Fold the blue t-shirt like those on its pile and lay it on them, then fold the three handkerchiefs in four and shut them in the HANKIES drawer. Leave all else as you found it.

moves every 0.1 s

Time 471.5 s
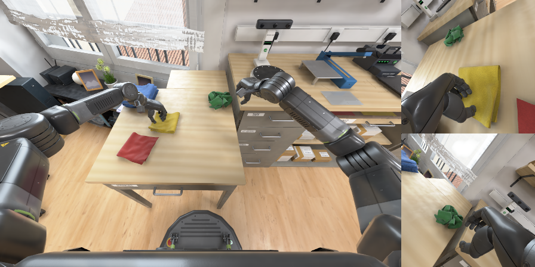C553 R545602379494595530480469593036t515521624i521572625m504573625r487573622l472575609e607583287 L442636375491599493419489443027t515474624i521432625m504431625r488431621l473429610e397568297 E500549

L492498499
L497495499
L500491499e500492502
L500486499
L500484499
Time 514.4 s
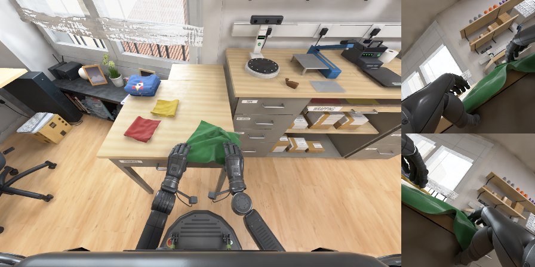C552 R529645329493559580501419559089t515493624i521597625m504598625r487597622l472597606e571629209 L484642327522558578488581443064t516494624i521415625m504415625r487414622l472412609e448628203 E500549

Rt501505501
Rt501506501 Lt499491500
R500499500501500499500t501507501 L500500502t499495500i500501500r500504500l501504500
R499500494t501508502 L500501498t500490500i500504500m500502500r500506500l501506500
R498500489501501499500 L499500496
R498499487t500505501 L499500495t500491500i500504500m500503500r500504500l500503500
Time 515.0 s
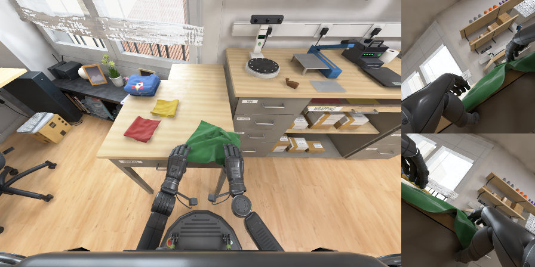C553 R528645326494559581500419559083t516499625i521597625m504598625r487597622l472597606e572628206 L484642326522558579488582443057t515489624i521418625m504416625r488419622l473418609e449628201 E500549

R498500488500501499500t499499500 L499499496t500492500i500504500m500504500r500504500l500503500
R498501491500502499500t499497499 L499499497t500494500i500504500m500504500r500504500l500504500
R499503493t499496499 L499499497t500494500i500505500m500504500r500504500
R499504496 L500500497t500493499i500505499m500505499r500504500l500504500
R500506498 L500499496t500492499i500506499m500505499r500504500l500504500
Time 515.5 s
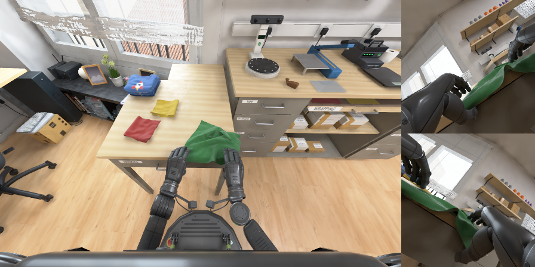C552 R528646321497559581501419559085t515497624i521597625m504598625r487597622l472597606e572627203 L484642323522557579488582444042t515480624i521424625m504422625r488425622l473423609e449627199 E500549

R500508499 L500498496t500491498i500506499m500505499r500504500l500505500
R500507501 L499497496t500494499m500504500r500504500
R500503506 L499497496t500498500i500502500r500504500l500504500
R500501510 L499497495t500499500i500502500m500503500r500503500l500503500
R501501510i499500500 L499497495t499505502i500498501m500500501l500501500
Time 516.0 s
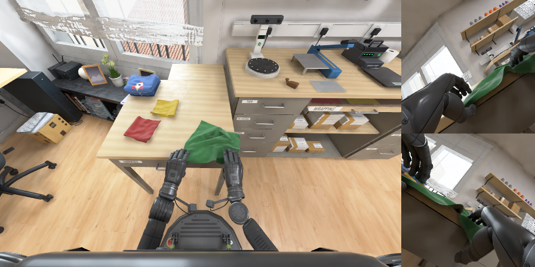C552 R528649323497558581500419558086t515497624i522598625m504598625r487597622l472597606e573628205 L483641321522557579488582444029t515473623i521430624m504428624r488431622l473429609e448625196 E500549

R501501508m500499500 L499496496t500500502i500502501m500505501r500505500l500505500
R500500506i499499500 L500495497t500499501i500503501m500504501
R500499504t500501500i500498500m500497500l500501500 L500495498t500496500i500509500m500509500r500505500l500505500
R500497502 L499495499t500495500i500505500m500505500r500504500l500505500
R500495501t500503500i500498500m500499500r501496500l500498501 L499495499t500496500i500506500m500505500r500505500l500505500
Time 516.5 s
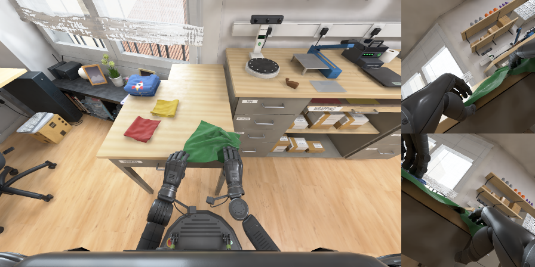C552 R528648325496559581500419559084t515497624i521597625m504597625r487597622l472597606e572628206 L483638319522557579488582444021t515472624i521436625m504435625r488437622l473435609e448624194 E500549

R500491500t500501500m500498500r501499500l500499500 Lt500496500i500505500m500505500l500504500
R500490500t500503500i500498500r500497500l500498501 L500498500t500495500i500505500m500505500r500505500l500504500
R499492499500499500500t500501500i500498500m500498500r500499500 L500498500i500505500m500505500l500503500
R499494499t500502500r500497500l500499500 Lt500495500i500506500m500505500r500505500l500505500
R500495499500499500500t500506501i500496501m500498501r500494500l500496502 Lt500495500i500506500m500505500r500506500l500505500
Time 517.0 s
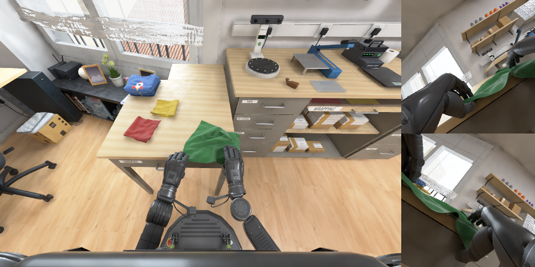C552 R528644324496559581500419559079t515500624i521594625m504595625r488594622l472594607e571628205 L483637318522557579488582444007t515465625i521443626m504442626r488444622l472441609e447624193 E500549

R500496500t500501500i500498500m500498500r500499500l500499500 L499499501t500495500i500506500m500506500l500505500
Lt500495500i500506500m500506500r500506500l500505500
Rl500502499 Lt500495500i500506499m500506500r500506500l500505500
Rl501500500 Lt500494500m500506500l500505500
Lt500493499i500505498
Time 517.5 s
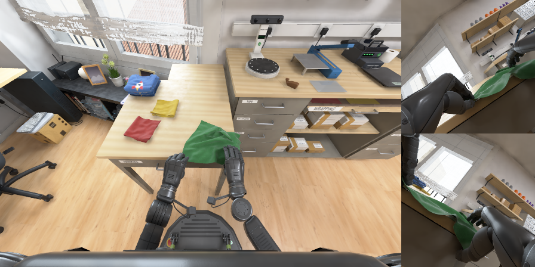C552 R528643324495558581500419559076t515501624i521592625m504593625r488593622l473593607e571628204 L483637318522557579488582444000t515461626i522449626m504451626r487452622l472449609e447624193 E500549

Rl500499501 Li499504499m500502499
Lt501487495i499508497m500504497
Rl499501500 Lt502480492i498512495m501506496
Lt502476490i498515494m501507496
Li498514494
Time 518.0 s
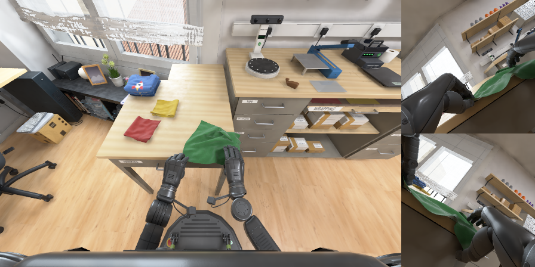C552 R528643324495558581500419559076t515501624i521592625m504593625r488593622l472593608e571628204 L483637318522557579488582444000t515460625i522449626m504452626r488453622l472451609e447624193 E500549

hold
Rl500501500
hold
hold
hold
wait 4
